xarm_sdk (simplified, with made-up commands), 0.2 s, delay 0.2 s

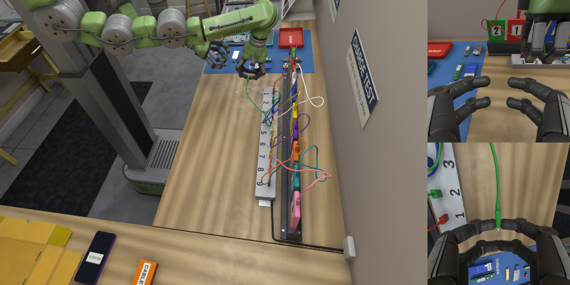R 619 -23 114, -24 0 -97, -97 0 24, 2, tips 19 -9 130, 18 9 130, -18 5 128, -18 -5 129. L 523 62 138, 84 5 -54, 2 -100 -5, 24, tips 18 20 131, 18 -20 131, -18 -20 131, -18 20 130. Base. Camera 720 -849 756, -22 58 -78, 97 18 -14
right.set_servo_cartesian([619.4, -23.4, 113.6, 165.9, -0.1, -90.1])
right.set_gripper_position(13)
right.move_thumb(18.6, -9.1, 130.3)
right.move_index(18.4, 8.9, 130.5)
right.move_middle(-18.4, 4.9, 128.5)
right.move_ring(-18.4, -5.2, 128.7)
left.set_servo_cartesian([522.7, 61.6, 138.2, -174.8, -57.0, -3.0])
left.set_gripper_position(163)
left.move_thumb(17.9, 20.0, 130.5)
left.move_index(18.4, -20.2, 130.7)
left.move_middle(-18.4, -19.9, 130.7)
left.move_ring(-18.4, 20.2, 130.5)
base.move(0.0, 0.0, 0.0)

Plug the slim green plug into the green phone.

right.set_servo_cartesian([620.0, -23.0, 113.2, 166.0, 0.0, -90.0])
right.set_gripper_position(0)
right.move_thumb(18.4, 11.8, 113.2)
right.move_index(18.4, -23.1, 100.5)
right.move_middle(-18.4, -22.7, 102.2)
right.move_ring(-18.4, 23.1, 102.0)
left.set_servo_cartesian([522.2, -36.7, 138.6, -118.5, -45.0, -58.8])
left.move_thumb(17.9, 19.3, 129.8)
left.move_index(18.4, -20.7, 130.4)
left.move_middle(-18.4, -20.2, 130.8)
left.move_ring(-18.4, 20.5, 130.6)
base.move(0.0, 0.1, 0.0)
